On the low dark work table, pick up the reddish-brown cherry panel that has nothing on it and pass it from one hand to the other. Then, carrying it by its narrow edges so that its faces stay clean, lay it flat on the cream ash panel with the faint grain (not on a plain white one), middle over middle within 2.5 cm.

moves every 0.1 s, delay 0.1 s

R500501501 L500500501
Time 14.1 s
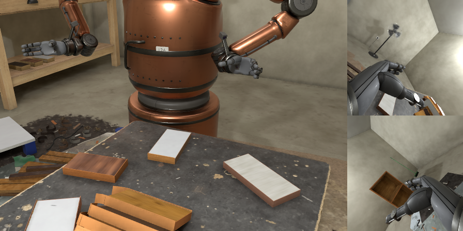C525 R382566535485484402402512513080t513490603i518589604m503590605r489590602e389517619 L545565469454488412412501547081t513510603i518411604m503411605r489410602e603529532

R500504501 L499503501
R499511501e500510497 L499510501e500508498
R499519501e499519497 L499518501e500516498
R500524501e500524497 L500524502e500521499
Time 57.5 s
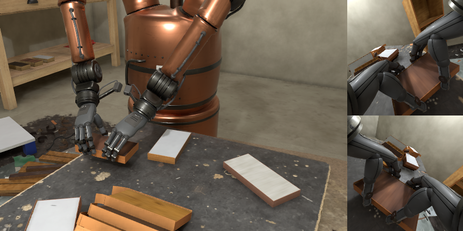C525 R448611443534592480472489405078t512489603i518580605m504579606r490579602e425508517 L461613437459591503539514591079t514516601i518424606m504425606r490426602e533512468

L499499501
L499499501
Lt496466503
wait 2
R500501501t500518503i499483501m500489500r500497500
Rt499500500i500499500m500499500r500500501
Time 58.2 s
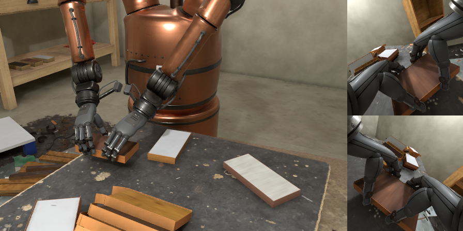C525 R448611443534592480472489405078t513489603i518580605m504579606r490579603e425508517 L461613437459591504539514591079t513516601i518424606m504425606r490425602e533511468

Rt500498500i500502500m500502500r500502500
Rt500496499i500503500m500504500r500504500
Rt500496498i500509498m500512498r500510498
Rt500489493i500521490m500520492r500519494 Lt497467503i499531495
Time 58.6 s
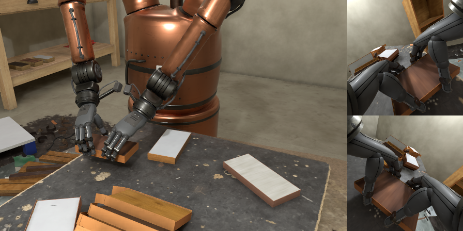C525 R448612443534592480472489404080t513484601i517584605m503582606r490581603e425508517 L461613437459591503539514591079t512516601i518424606m504425606r490425602e533511468

Rt500487491i500518490m500516493r500515494
Rt500494495i500511493m500511493r500511494
Rt499500499i500502498r500507496
Rt500503501
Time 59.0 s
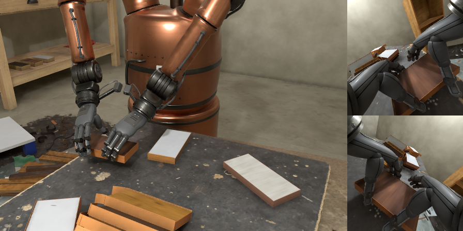C525 R448612443534592480472489404080t513473594i517602596m503601599r490599597e425508517 L461613437459591503539514591079t513516601i518424606m504425606r490425603e533512468

Rt500502501
hold
Lt498467503
hold
hold
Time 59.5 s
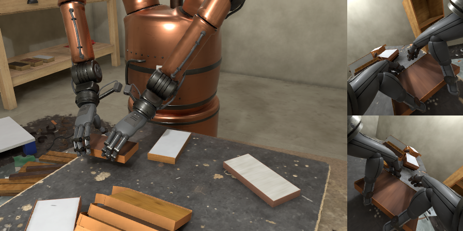C525 R448612443534592480472489404080t513476596i517602596m503603597r490603594e425508517 L461613437459591503539514591079t513516601i518424606m504425606r490425603e533512468

R492492506 L504498500
R482482512 L510495498
R474477519 L516493495
R470478524 L521491494500498500500
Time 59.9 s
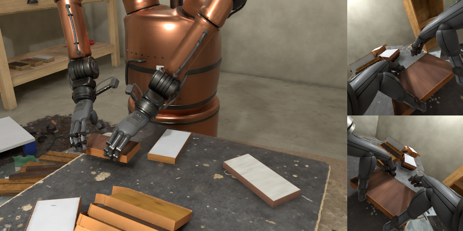C525 R444608445534592480472489404080t513476596i517602596m503603597r490603594e422504519 L463612437459591503538514591079t513515601i518424606m504425606r490425603e535511468

R467481529 L528491494500495501500
R466485533 L532490493500491501500
R469488532 L530493495500487500500t497466503m500522496r501508500
R472490529 L525496498500484500500
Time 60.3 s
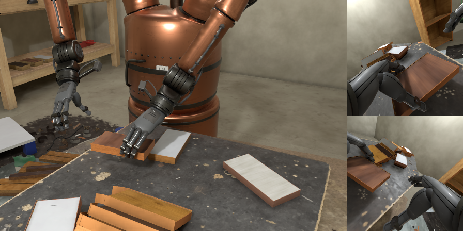C525 R430599457534592480472489405080t513476596i517602596m503603597r490603594e409494528 L475608433458591500531515594079t514515601i518423606m504425606r490425603e544506468

R476492525 L523499500501482500500
R480493521 L522499501501481500500
R485495516 L521499500501482500500e508503501
R489497511 L520499500500482500500
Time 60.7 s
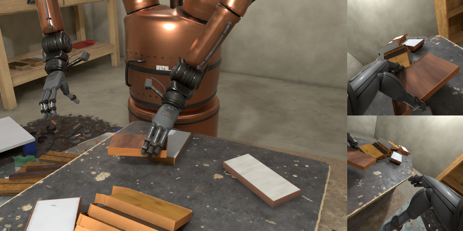C525 R420595468534592480472489404080t513476596i517602596m503603597r490603594e399490538 L486607432459591490506514599079t513515601i517423606m503424606r490425603e546504469

R495499506 L521499500500482500500
L521499501501482500500
L521499501501481501500
L520499501500482501500
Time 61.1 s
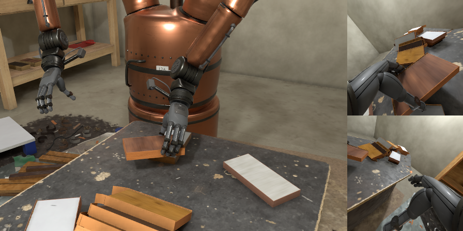C525 R418594471534592480472490404080t513476596i517602596m503603597r490603594e397489541 L495606431464591480479513597079t513515601i517423606m503424606r490425603e548504469

L520499500500482500500
L520499500501482500500
L520499500501482500500
L520499500500482500500
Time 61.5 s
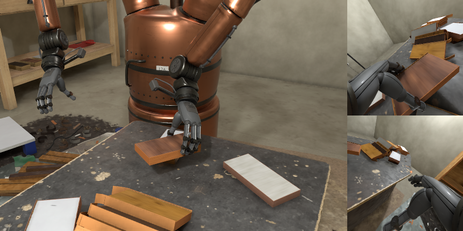C525 R418594471534592480472490404080t513476596i517602596m503603597r490603594e397489541 L505606431470591471453512587079t513515601i517423606m503424606r490425603e549504469

L520499500500481500500
L521499500501481500500e509507502
L521499500501482500500e509506502
L520499500500482500500
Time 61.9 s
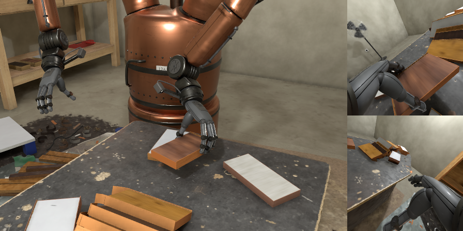C525 R418594471534592480472490404080t513476596i517602596m503603597r490603594e397489541 L514606430479591465430511571079t513515601i517423606m503424606r490425603e551506469

L520499500500482500500
L520499500500482501500
L520499499500482501500
R499500501 L520499499501482500500
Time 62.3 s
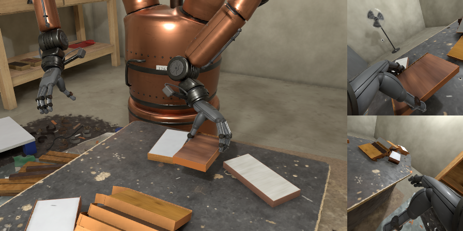C525 R418594471534592480472490404080t513476596i517602596m503603597r490603594e397489541 L524605429489591461413511549079t513515601i517423606m503424606r490425603e553507470

L521498499501482500500
L520498499500481500500
L520498499500481500500
L520499500501482500500e509508503
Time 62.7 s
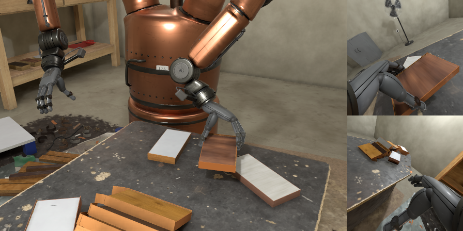C525 R417594471534592480472490404080t513476596i517602596m503603597r490603594e397489541 L533605428500592460403510523079t513515601i517423606m503424606r490425603e554508470

L520499499500482500500
L521499499500482500500i500530495r500507500
L519499499500484500500
L518499500500485500500
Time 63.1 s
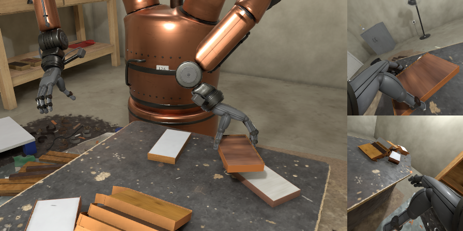C525 R417594471534592480472490404080t513476596i517602596m503603597r490603594e397489541 L542604427511592462401510496079t513515601i518423606m503424606r490425603e557510471

L516499500500485501500
L514498499500487501500
L513498499500489500500
L511499500500490500500
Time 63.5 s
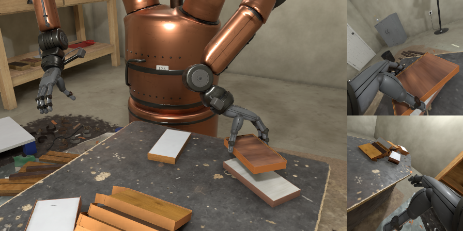C525 R417594471534592480472490404080t513476596i517602596m503603597r490603594e397489541 L550604427518592466404509474079t514515601i518423605m503424606r490425603e558511471

L509499501500491500500
L508499501500493500500
L507500501500494500500
L505500500500495500500
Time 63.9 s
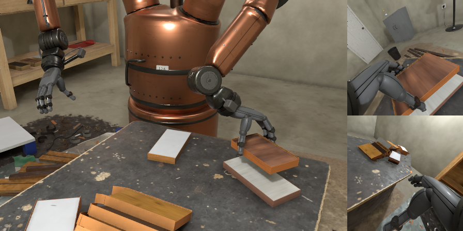C525 R417594471534592480472490404080t513476596i517602596m503603597r490603594e397489541 L555604426523592469408509462079t514515601i518423605m503424606r490425603e559512472

L502499501
hold
hold
hold
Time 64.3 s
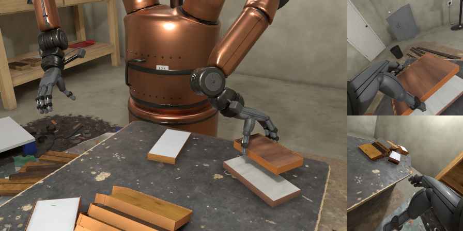C525 R417594471534592480472490404080t513476596i517602596m503603597r490603594e397489541 L556604426524592470410510458079t514515601i518423605m503424606r490425603e559513472

hold
hold
R499501501
hold
R499501501
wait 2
L498506500500500500500
L496512499501500500500
L495515498501501501500
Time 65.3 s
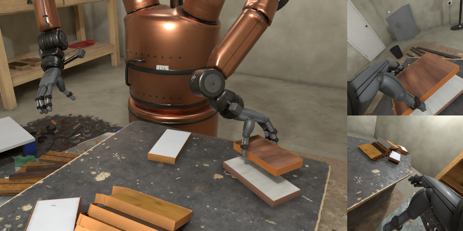C525 R417594471534592480472490404080t513476596i517602596m503603597r490603594e397489541 L556606426524593471410510458079t514515601i518423605m503424606r490425603e558514472

L496516499501501501500
L497515499
L497514500501500501500
L498512500
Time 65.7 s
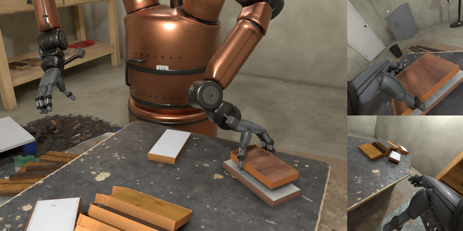C525 R417594471534592480472490404080t513476596i517602596m503603597r490603594e397489541 L554613425523593472409510459079t514515601i518423605m503424606r490425603e554520472

L499510501
L499507502
L500505502
L500504502
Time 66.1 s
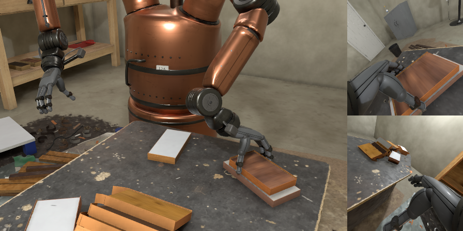C525 R417594471534592480472490404080t513476596i517602596m503603597r490603594e397489541 L554616425522594473409509459079t514515601i518423605m503424606r490425603e552523472

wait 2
Lt498483504i499516500m500512499r500504500
Lt500499500i500500501m500501500r500501500
Lt500502499i500498500m500498500r500498500
Lt500504497i500497500m500496500r500496500
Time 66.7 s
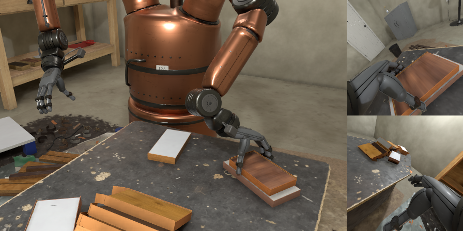C525 R417594471534592480472490404080t513476596i517602596m503603597r490603594e397489541 L554617425523593473409510459081t514516601i518422605m503423606r490424603e552524472

Lt499506496i500488498m500484498r500487499
L500501501t499513490i500477491m500476493r500478494
Lt497509492i500483492m500483493r500482494
Lt499504497i500492495m500491495r500488495
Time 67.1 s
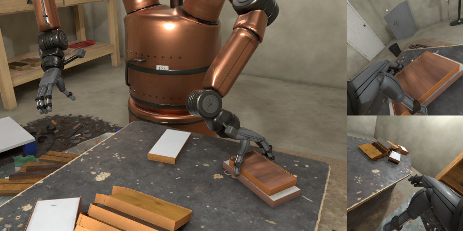C525 R417594471534592480472490404080t513476596i517602596m503603597r490603594e397489541 L554617425522594473409509459081t514522597i518408603m503408604r490411601e552524472

Lt499498501i500498497m500498498
Lt501494504r500498499
hold
Lt500498502
